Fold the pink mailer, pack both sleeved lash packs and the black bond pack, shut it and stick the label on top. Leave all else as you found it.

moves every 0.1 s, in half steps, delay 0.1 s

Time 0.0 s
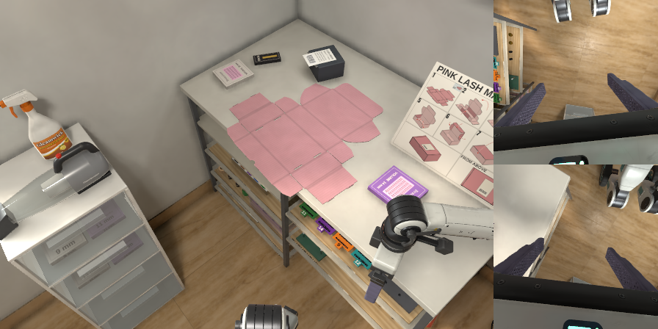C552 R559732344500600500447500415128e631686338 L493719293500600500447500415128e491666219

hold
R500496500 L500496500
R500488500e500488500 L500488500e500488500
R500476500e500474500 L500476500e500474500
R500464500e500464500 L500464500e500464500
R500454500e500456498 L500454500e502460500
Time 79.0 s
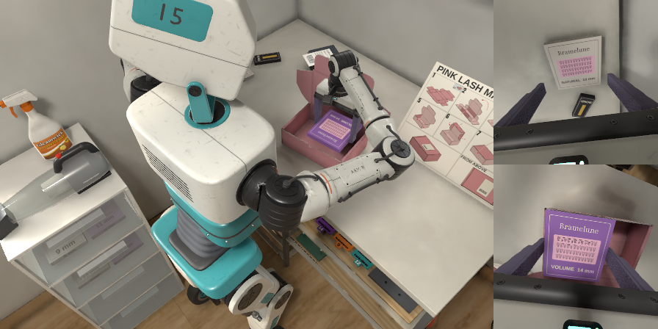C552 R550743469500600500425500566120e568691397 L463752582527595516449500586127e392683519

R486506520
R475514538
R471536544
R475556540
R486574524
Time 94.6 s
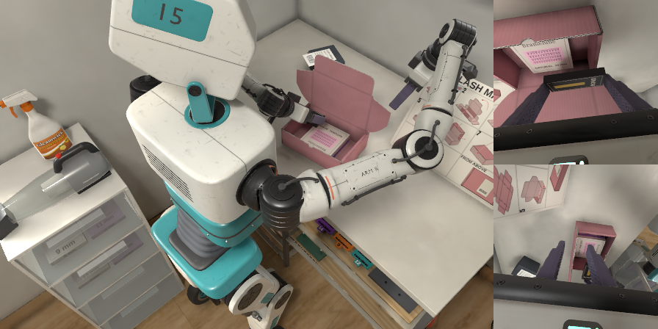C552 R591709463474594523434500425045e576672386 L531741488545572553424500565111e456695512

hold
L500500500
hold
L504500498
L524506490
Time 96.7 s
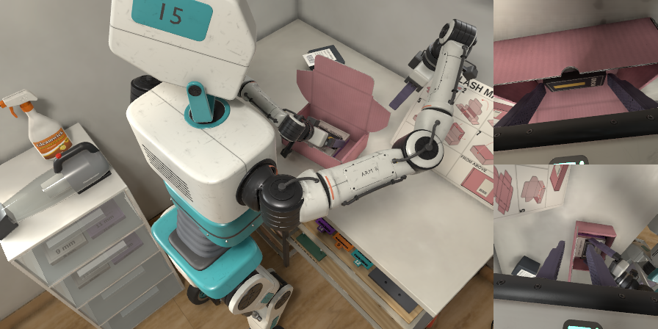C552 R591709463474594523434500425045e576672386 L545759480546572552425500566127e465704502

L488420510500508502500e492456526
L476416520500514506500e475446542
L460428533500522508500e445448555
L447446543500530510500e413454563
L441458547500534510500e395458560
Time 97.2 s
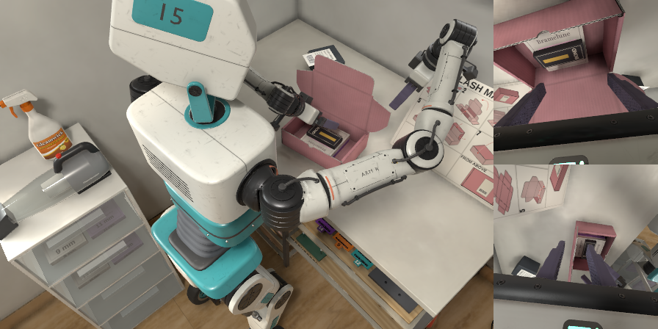C552 R591708463474594523434500425045e576672386 L538739486550574545435497576127e459693511

L441464547500534510500e387460550
L443464549498534512500
L441464549498534512500
L441464547500534510500
L445464545500534510500
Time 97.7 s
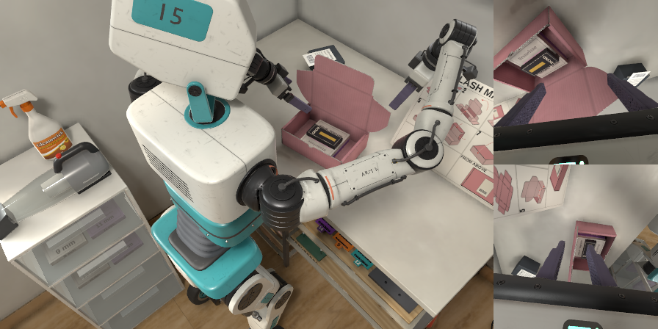C552 R591709463474594523434500425045e576672386 L522728499554579527464493593127e427682524

L455466543500534512500
L467468539500534512460
L478468532500534512460
L486468530498534512460
L492470528498534512500
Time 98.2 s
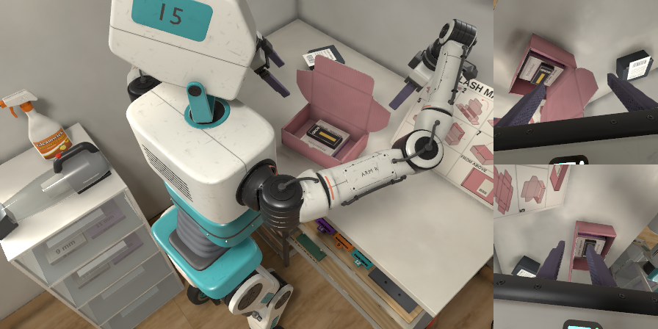C552 R591709463474594523434500425045e576672386 L512719509552585509497491600124e406675523

L498470526500534510460
L504472524500536510460
L508476524500536510460
Re498500500 L512480524500534510474e542484505
L516482524500534510500e548480503
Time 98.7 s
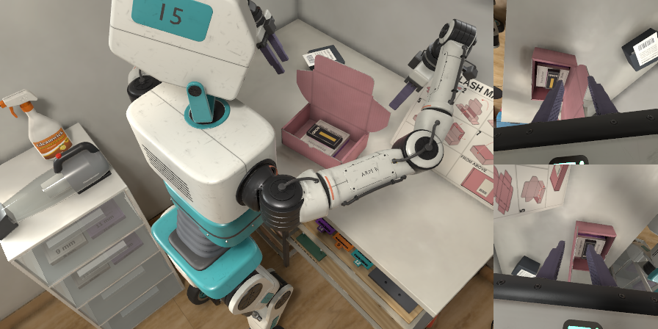C552 R591709463474594523434500425045e576672386 L513711517543590491531494595045e410672524

L520488522502534510500e560488503
L526492522502534510500e568494501
L528496522500530510500e566488497
L524502518500526508500
L522500514502520506500
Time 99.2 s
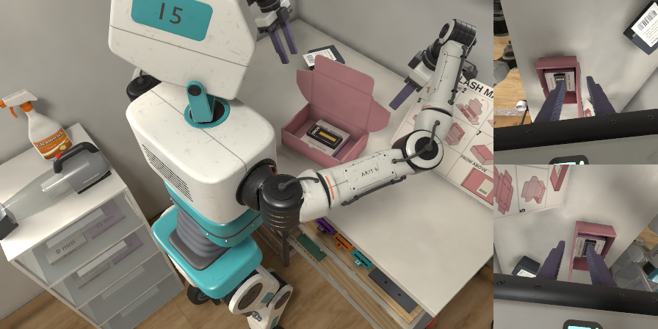C552 R591709463474594523434500425045e576672386 L519708522530593479559499581045e427668524

L516500510502514504500
L508500506
hold
L500500502500500500500
hold
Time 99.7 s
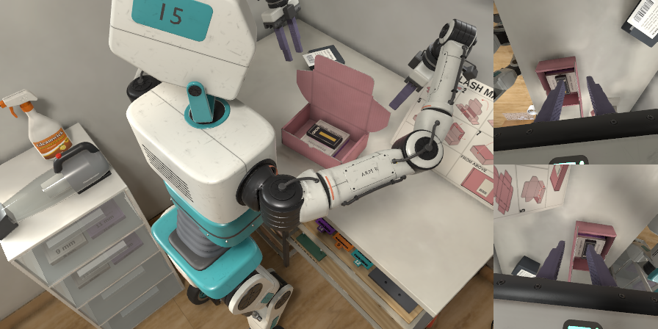C552 R591709463474594523434500425045e576672386 L522708524526594477566500575045e435667523

hold
R488520512 L514522488
R476544522 L526544478
R476564522 L526564480
R484570516500500500481 L518570486500500500481
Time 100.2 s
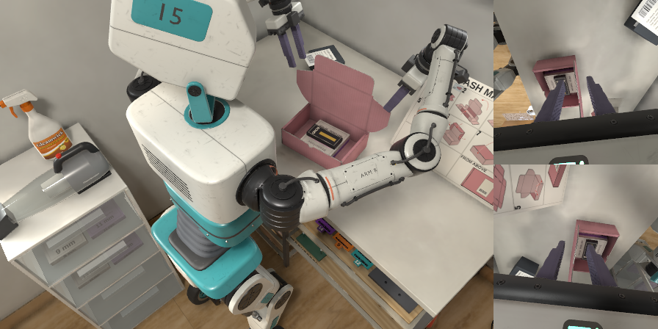C552 R588715466474594523434500425045e576675387 L526715521525594477566500575045e437669523

R490564510 L510564490
R494550506 L506550494
R498526502 L502528498
L500508500
hold
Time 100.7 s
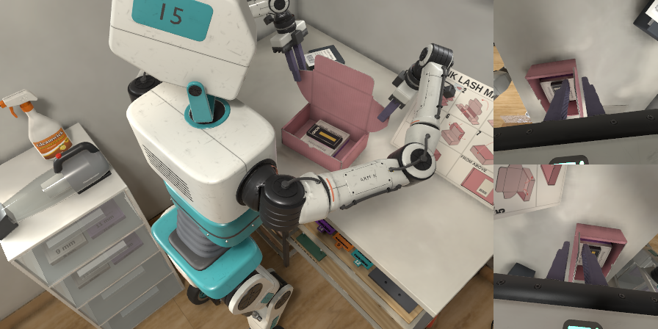C552 R586728468474594523434500425026e575683386 L528728519525594477566500575026e437677523

R500500500500500500474 L500498500500500500474
Le496492502
hold
hold
R498500500500502500500 L500500500500498500500
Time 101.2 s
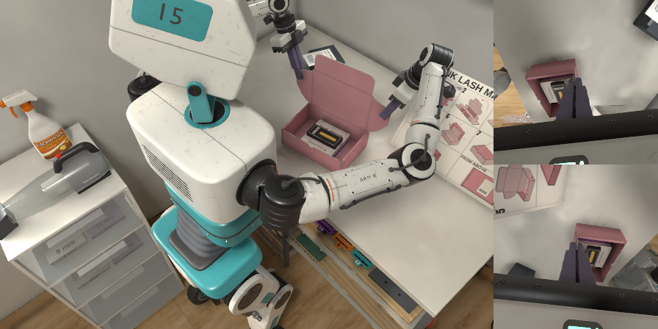C552 R586728468474594523434500425002e575683386 L528728519525594477566500575002e437676523

R496500496500512500500 L496500496500488500500
R492502494500524500500 L494502492500476500500
R490502492500532500500 L492502488500468500500
R488502490500534500500e511504462 L494502488500466500500
R488502492498536500500e507506466 L494502486498464500500e478492502
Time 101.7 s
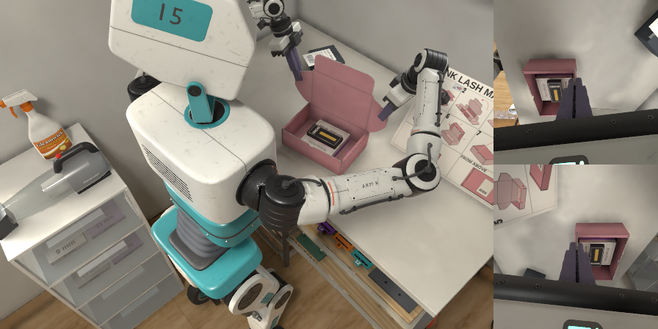C552 R584728467480594528421501439002e577686380 L526728518530594483550499586002e433676524

R488502492498536502500e506506474 L496502486498464500500
R488502494498536502500e504506476 L496502486498464500500
R488502494498536502500 L498502486498464500500
R486502496498536502500 L498502486498464500500
R486502496498536502500 L500502486498464500500
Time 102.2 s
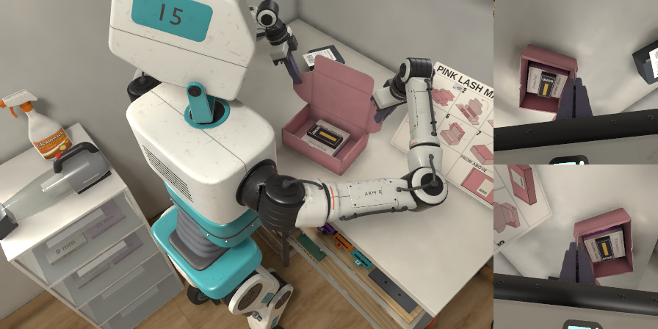C552 R581728465490594533405501469002e578687372 L525728514534594494518499598002e428675524

R486502496498536502500 L500500486498464500500
R486502498498536502500 L502500486498464500500
R486502498498536502500 L502500486498464500500
R486502500498536502500 L502500486498464500500
R486502500498536502500 L504500486498464500500
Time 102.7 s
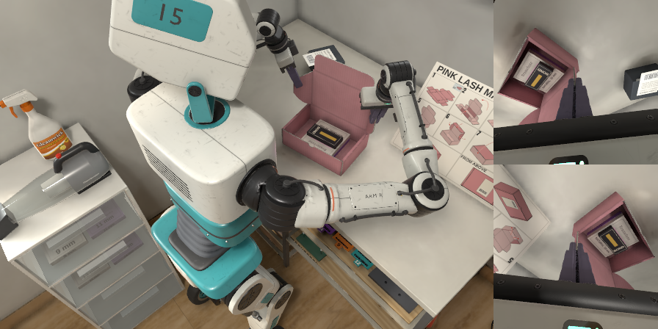C552 R577728464502594535400500504002e578689370 L525728510534594506484500599002e429674524

R486502500498536500500 L504502486498464500500e526490496
R484502502500536500500 L504502486500464500500e526486496
R484502502502536500500 L504502486500464498500
R484504502502534498500 L504504486502464496500
R484506500506534498500 L504506484504466494500
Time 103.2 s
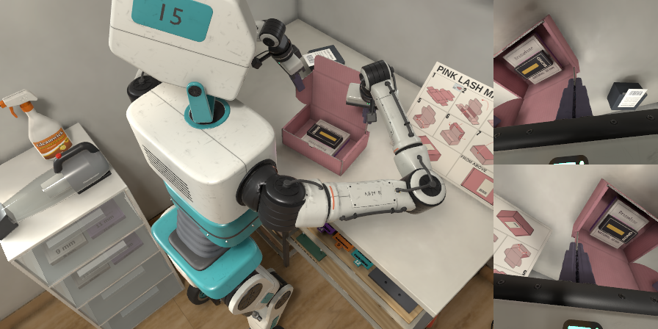C552 R573728465514593534407501537002e578689372 L526728506532593518451499587002e435672523

R482508498508534496500 L502508482506466492500
R480510496510532494500 L500510480508468490500
R480512496514530492500 L498512480510470488500
R480516494516528492500 L496514480512472484500
R482520492520524490500 L494518480514476482500
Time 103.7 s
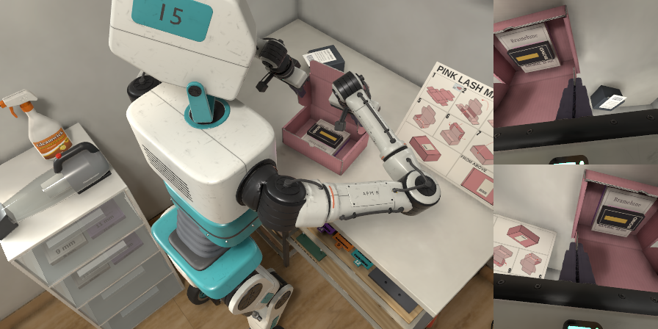C552 R568730464532587538423501564002e577693374 L526730501534587537427499569002e442673521

R482522488522518486500e496522486 L492522480516480480500
R484526486524512484500 L490524480518486478500
R486528484524508482500 L488528482522492478500
R486530484524504480500 L486528482522496480500e526528488
R488530484524502480500 L488530484522500480500
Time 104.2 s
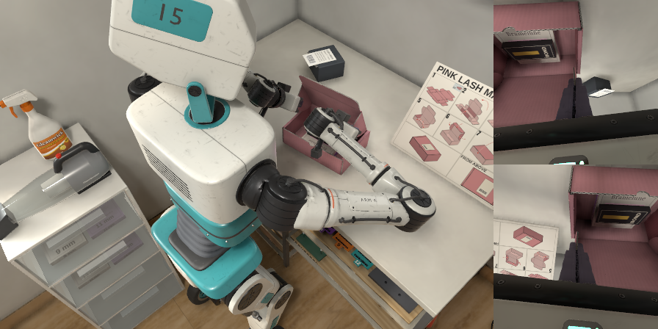C552 R563736461551568553431495573002e575701369 L524736496546568558419505559002e449680519

R490530486522500482500 L490528488522500482500
R492528488518500484500 L490526490520500484500
R494524492514500486500 L492522492516498486500
R496520494512500490500 L494518494512498488500
R498512496 L498510496506500494500
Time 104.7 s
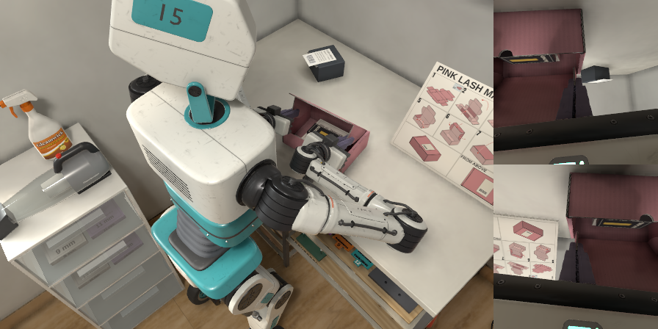C552 R560742458561545565430493571002e571711361 L521742493556546569420507560002e456689514

R500506498500502500500
hold
hold
L500500500498500500524
hold
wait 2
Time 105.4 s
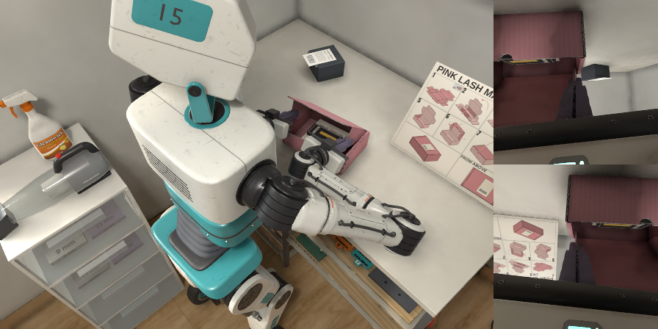C552 R560743458562543565430493571002e570713360 L521743492557543570421507560002e457691513

hold
hold
L500500500498500502500
L498498500494502510500e494482508
L494496498488506516500
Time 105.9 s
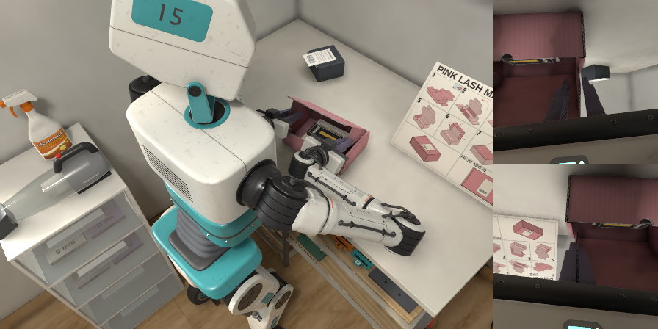C552 R560743458562543565430493571002e570713360 L521743492557544569421508560026e457691513

L488488492482508522500
L482480486478508526500
L478472480476506526500e474456518
L472468480474506526500
L462466495472504526500
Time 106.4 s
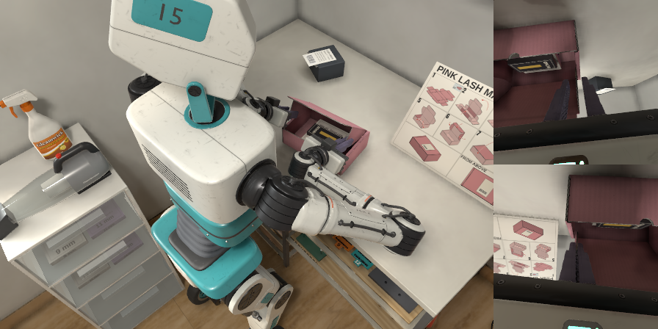C552 R560743458562543565430493571002e570713360 L517739490549566557424502564026e451682518

L454466511474506526500
L456462519484514526500
L464460523494524524500
L476460522502530520500
L484462518506532516500
